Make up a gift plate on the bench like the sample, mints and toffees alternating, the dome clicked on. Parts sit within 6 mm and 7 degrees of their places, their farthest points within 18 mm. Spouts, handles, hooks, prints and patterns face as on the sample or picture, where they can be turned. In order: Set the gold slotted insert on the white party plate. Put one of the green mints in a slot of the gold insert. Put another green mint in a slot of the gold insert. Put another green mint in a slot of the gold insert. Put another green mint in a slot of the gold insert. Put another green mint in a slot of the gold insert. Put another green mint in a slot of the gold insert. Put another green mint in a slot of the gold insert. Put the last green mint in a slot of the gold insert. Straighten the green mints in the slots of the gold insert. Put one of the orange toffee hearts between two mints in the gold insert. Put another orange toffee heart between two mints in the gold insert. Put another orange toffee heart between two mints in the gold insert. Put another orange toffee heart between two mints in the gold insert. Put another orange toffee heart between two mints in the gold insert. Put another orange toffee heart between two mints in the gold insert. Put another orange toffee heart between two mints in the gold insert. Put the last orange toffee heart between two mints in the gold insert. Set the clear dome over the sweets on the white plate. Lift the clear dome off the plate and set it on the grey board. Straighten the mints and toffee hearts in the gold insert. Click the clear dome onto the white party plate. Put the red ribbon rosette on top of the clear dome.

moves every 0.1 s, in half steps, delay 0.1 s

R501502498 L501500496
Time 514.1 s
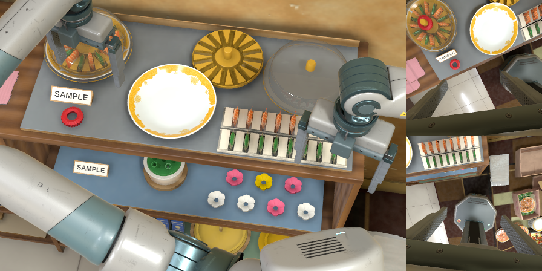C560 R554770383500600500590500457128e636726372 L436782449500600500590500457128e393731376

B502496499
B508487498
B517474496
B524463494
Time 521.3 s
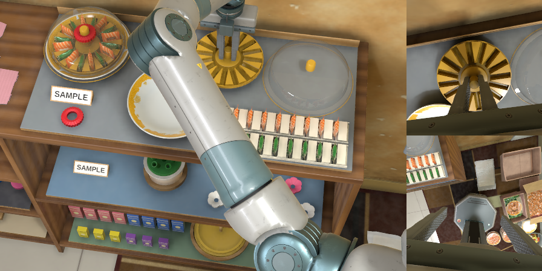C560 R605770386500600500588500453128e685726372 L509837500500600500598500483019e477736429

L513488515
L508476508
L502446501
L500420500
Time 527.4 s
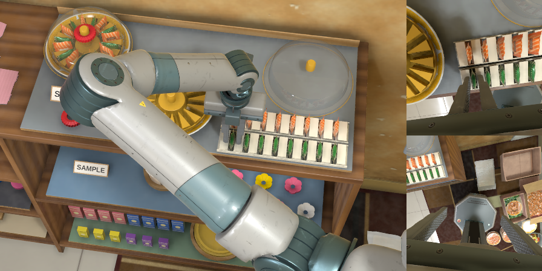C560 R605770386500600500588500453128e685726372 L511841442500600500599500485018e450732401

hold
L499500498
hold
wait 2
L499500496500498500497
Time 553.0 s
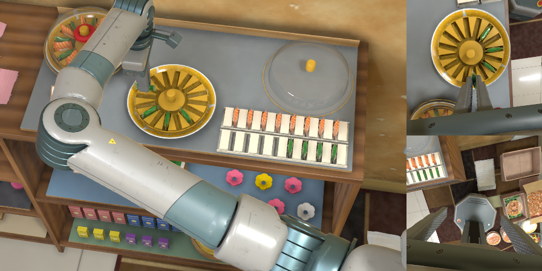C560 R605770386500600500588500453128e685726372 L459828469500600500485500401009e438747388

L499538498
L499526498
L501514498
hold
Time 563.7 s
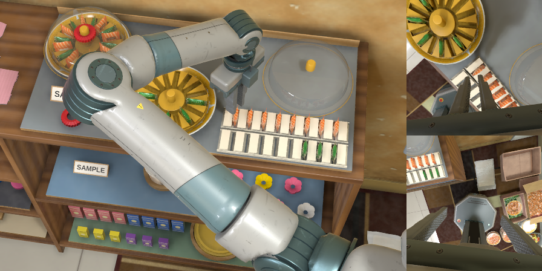C560 R605770386500600500588500453128e685726372 L518825452499600501575500566018e455730405

L641506432498600499500
L639518434498598499500
L632532436499592496500
L606546448499574496500
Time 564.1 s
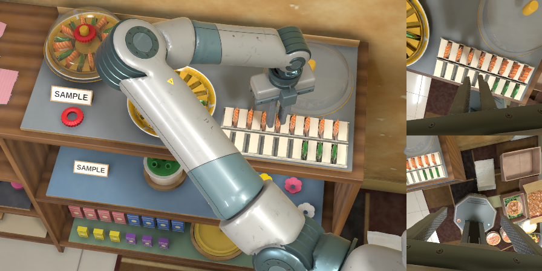C560 R605770386500600500588500453128e685726372 L541826442498600501599502515018e472721417

L577554462499552496500
L542556478499530498500
L520554490
L507548494499504498500
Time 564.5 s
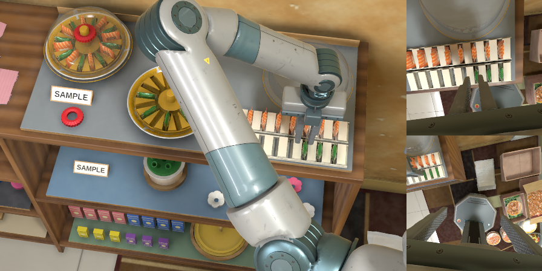C560 R605770386500600500588500453128e685726372 L553834436499600500599501486018e484721425

L501542498
L501532498
L499524498
L501514498
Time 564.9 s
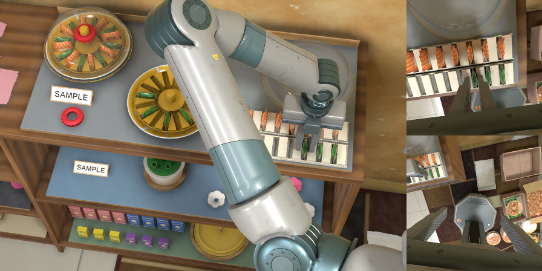C560 R604770386500600500588500453128e685726372 L553841436500600500599500485018e486724428

hold
L501502498
hold
hold
L501502498500500500497
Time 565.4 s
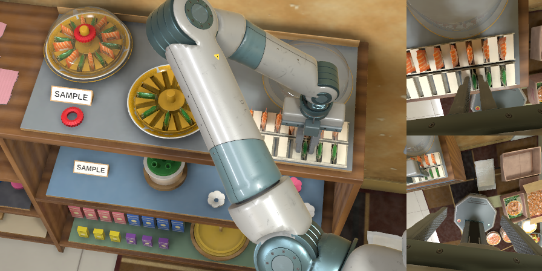C560 R605770386500600500588500453128e685726372 L553842436500600500599500485018e486724428

hold
L501502498500500500497
hold
L499502498500500500497
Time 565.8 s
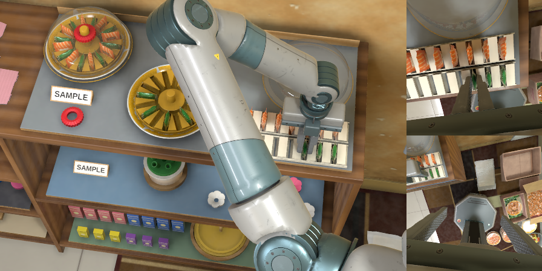C560 R605770386500600500588500453128e685726372 L553842436500600500599500485012e486724428

hold
L499502498500500500497
hold
L501488498
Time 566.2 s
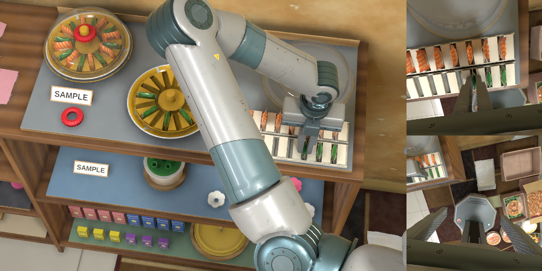C560 R605770386500600500588500453128e685726372 L553842436500600500599500485009e486725428

L501466498
L501442498
L501426496
L494424500501506502500
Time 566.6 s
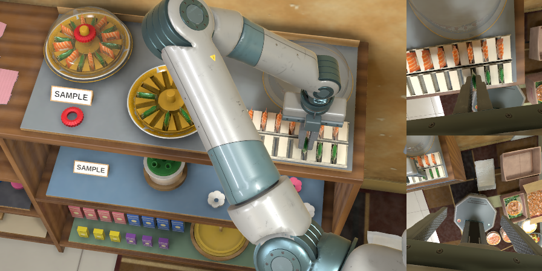C560 R605770386500600500588500453128e685726372 L553834436500600500599500485009e483721425

L479434508501516502500
L453446524501538502500e427516460
L416456540500564500500
L388468554500586500500
